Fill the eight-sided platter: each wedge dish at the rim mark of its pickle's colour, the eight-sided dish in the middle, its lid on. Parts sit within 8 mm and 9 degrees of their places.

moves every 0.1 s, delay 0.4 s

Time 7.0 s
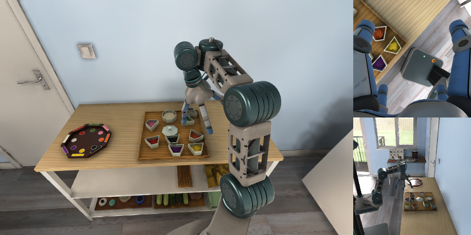C540 R528604380535593506505505400161t500407658i593500658m500593658r407500658e542554328

hold
B500500503
B500500510
B500500522
R499500500 B500500533
B500500542
R499500500 B500500550
B500500558
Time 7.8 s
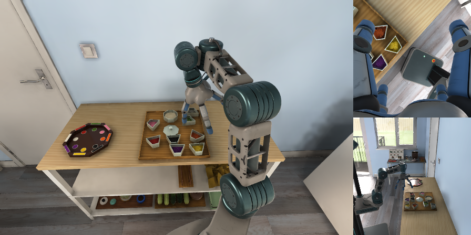C540 R528604380535593506505505400161t500407658i593500658m500593658r407500658e542554328

B500500565
R499500500 B500500570
B500500574
B500500577
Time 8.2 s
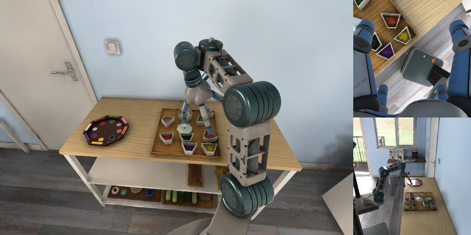C540 R528604380535593506505505400161t500407658i593500658m500593658r407500658e541554328

B500500579
B500500579
B500500577
B500500574
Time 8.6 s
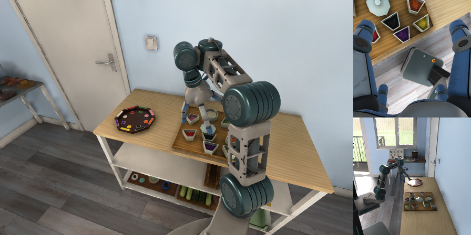C540 R528604380535593506505505400161t500407658i593500658m500593658r407500658e541554328

B500500570
B500500564
B500500557
B500500549
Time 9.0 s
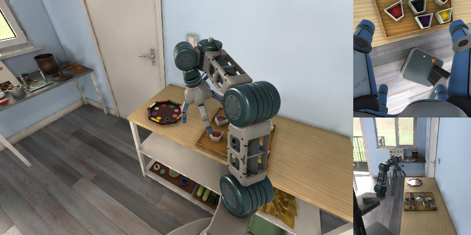C540 R528604380535593506505505400161t500407658i593500658m500593658r407500658e541554328

B500500540
B500500530
R501500500 B500500520
B500500510
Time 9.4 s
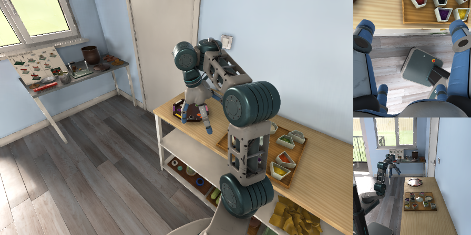C540 R528604380535593506505505400161t500407658i593500658m500593658r407500658e541554328

R502500500 B504500505
B514500508
R500500501 B528500517
R498501502 B541501525
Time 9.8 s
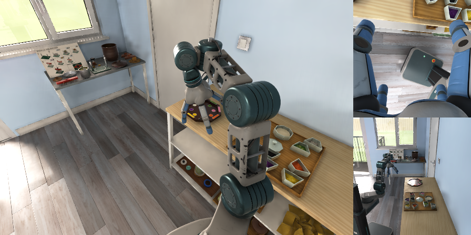C540 R528604380535593506505505400161t500407658i593500658m500593658r407500658e542554328

B550501531
R498500501 B556502534
R499500500 B559502536
B559502535
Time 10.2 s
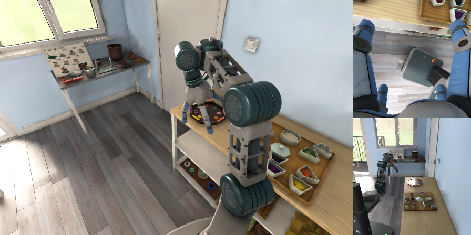C540 R528604380535593506505505400161t500407658i593500658m500593658r407500658e542554328

B555502531
B547501527
B537501520
B524500514
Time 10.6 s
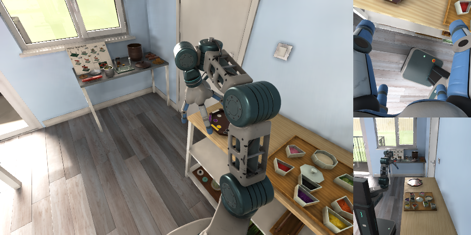C541 R528604380535593506505505400161t500407658i593500658m500593658r407500658e542554328

R501499499 B511500506
B502500498
B501500490
B503500482
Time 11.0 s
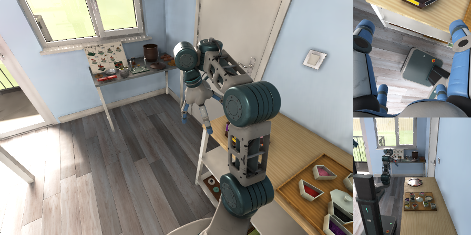C541 R528605379535593506505504400161t500407658i593500658m500593658r407500658e542554327

B505500474
R501500500 B506500468
B508500462
R501500500 B509500455
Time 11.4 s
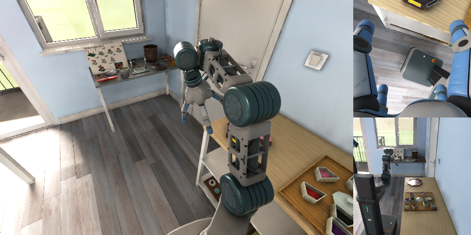C540 R528604380535593506505505400161t500407658i593500658m500593658r407500658e542554328

B510500449
R501500500 B511500444
B513499439
B514499433
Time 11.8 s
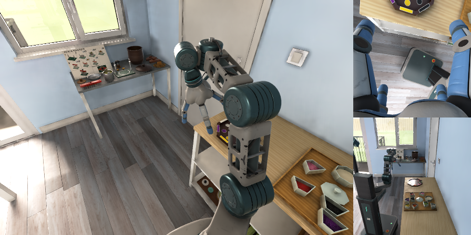C541 R528604380535593506505505400161t500407658i593500658m500593658r407500658e542554328

B515499429
R501500500 B515499427
B516499423
B516499420
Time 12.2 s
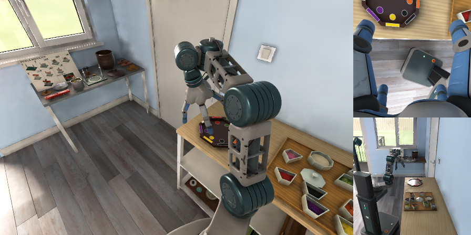C541 R529604380535593506505505400161t500407658i593500658m500593658r407500658e542554328

B516499418
B517499418
B517499417
R500500500 B517499417
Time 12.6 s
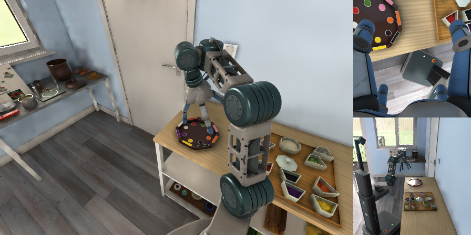C541 R529604380535593506505505400161t500407658i593500658m500593658r407500658e542554328

B517499417
B517499419
B516499421
B515499424
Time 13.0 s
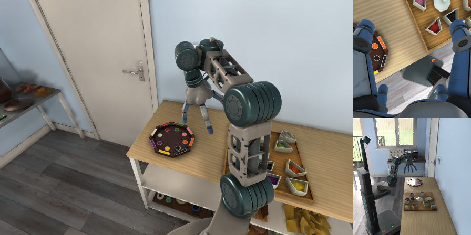C541 R529604380535593506505505400161t500407658i593500658m500593658r407500658e542554328

B515499428
B514499432
B513499437
B512499442
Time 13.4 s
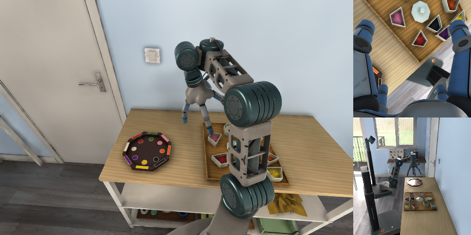C540 R529604380535593506505505400161t500407658i593500658m500593658r407500658e542554328

B511499448
R499500500 B510499454
B508499460
B507499467
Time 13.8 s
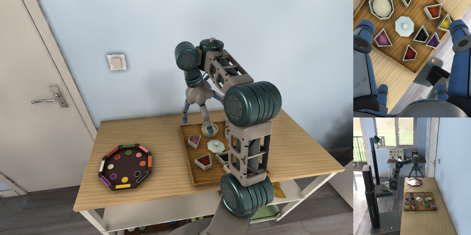C540 R529604380535593506505505400161t500407658i593500658m500593658r407500658e542554328

B506499474
R499500500 B504499481
B502499488
hold
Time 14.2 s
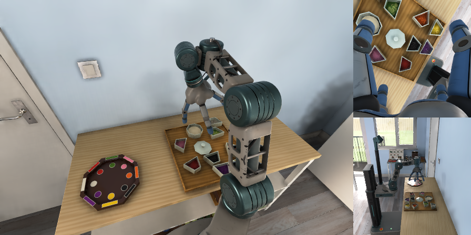C540 R529604380535593506505505400161t500407658i593500658m500593658r407500658e542554328

hold
R499500500
hold
hold
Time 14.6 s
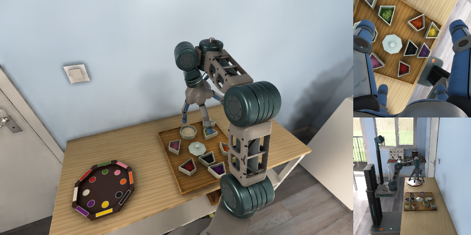C540 R528604380535593506505505400161t500407658i593500658m500593658r407500658e542554328

hold
R499502502503506502500t500503501i496500502m500496502r505500502 B500500500
R498505505506514505500t500515504i477500506m500477506r523500506e508505503
R498508508509522509500t500505502i492500503m500492503r508500503e513510505
R498511510511528511500t500517504i472500505m500472505r527500505e515514505
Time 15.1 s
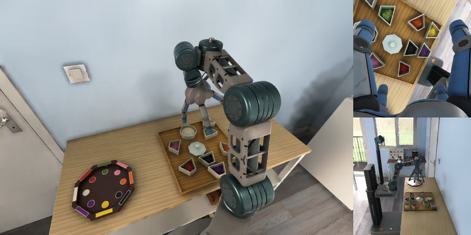C540 R528604380535593506505505400161t500407658i593500658m500593658r407500658e542554328

R497512512511531513500t500500499i501500499m500501499r499500499e515517504
R496512512510532513500t500514502i479500502m500479502r521500502e513519502
R496512511509533514500t500496498i506500498m500506498r494500498
R496512511508533514500t500490497i516500495m500516495r484500495
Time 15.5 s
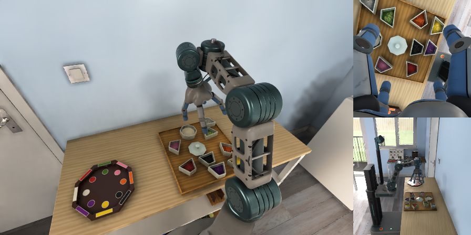C540 R527607382529596508480514403146t500415660i580500662m500580662r420500662e546558330

R496512512507533514500t500486496i522500494m500522494
R496512512506533515500
R497512511505533515500
R497512511503533515500
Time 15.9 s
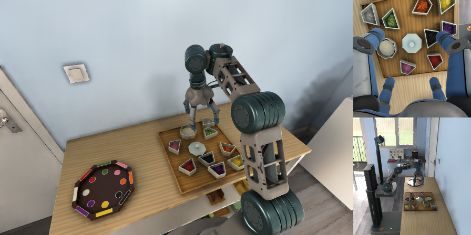C540 R525612387514598511434518427128t500423661i570500663m500570663r430500663e551565331

R496513512502533516500
R496513512501533516500
R497512512499532516500
R496512512498532516500
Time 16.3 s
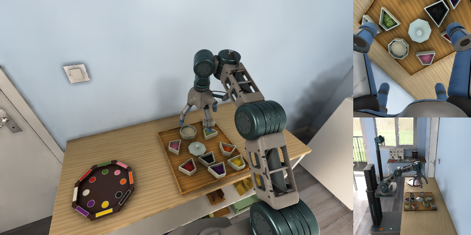C540 R523618392500599516405505469159t500411658i589500658m500589658r412500658e555573331

R496513512497532517500
R497512511496532517500
R497512511495531517500
R496512512494531517500
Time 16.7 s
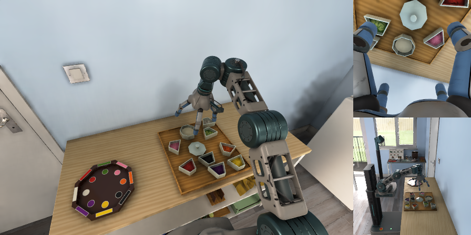C540 R521623398486597519403482518160t500411658i589500658m500589658r411500658e558579329

R496512512492531518500
R497512511491530518500
R497512511490529518500
R496511511489529519500
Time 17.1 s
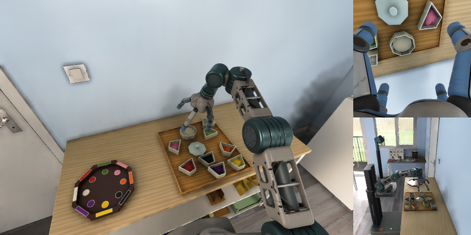C540 R519629403472593522430464561160t500411658i589500658m500589658r411500658e561580326

R496511512488528519500
R497511512487528519500
R496510511486527519500e507505507
R496509511485526519500
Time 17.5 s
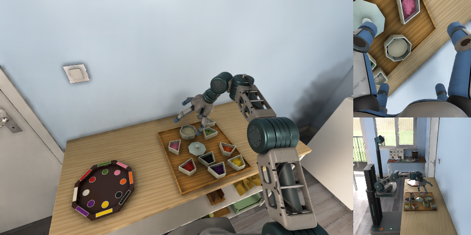C540 R517633408458587525475462589160t500411658i589500658m500589658r411500658e564579327

R496508512484526520500
R496508512483525520500
R497508511481524520500
R496508511481523521500
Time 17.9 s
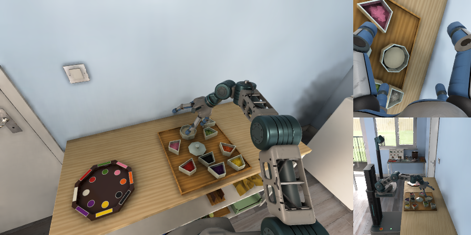C540 R515638413446579529523481596160t500411658i589500658m500589658r411500658e567580330

R496507512480522521500e506509514
R496506511480520520500e505510513
R497505510483516517500e505510511
R497503507487512512500
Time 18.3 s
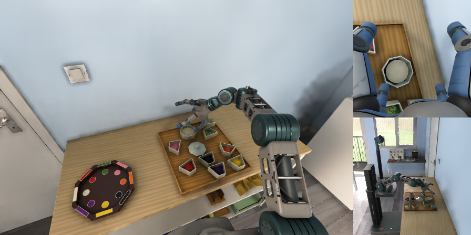C540 R513641418435569531557518580160t500411658i589500658m500589658r411500658e569582335

R499502503493507507500
R500502501
hold
R500499500
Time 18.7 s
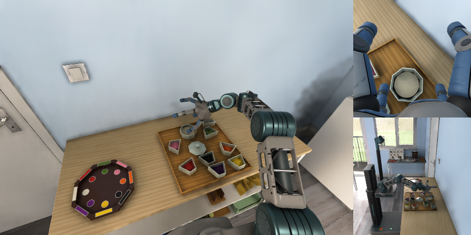C541 R511644423426559533566553553160t500411658i589500658m500589658r411500658e571586340

R499501500
R498509498
R497519497500499499500
R498525498
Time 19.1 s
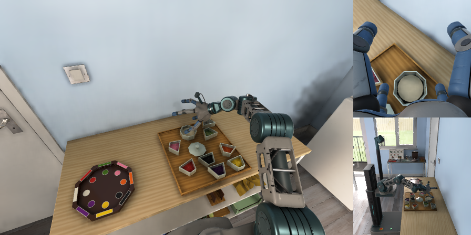C540 R511644423425557533566558548160t500411658i589500658m500589658r411500658e571587340

R498527499
R499523499
R500518499t500505500i494500500m500494500r505500500
R500511500t500511500i488500500m500488500r511500500
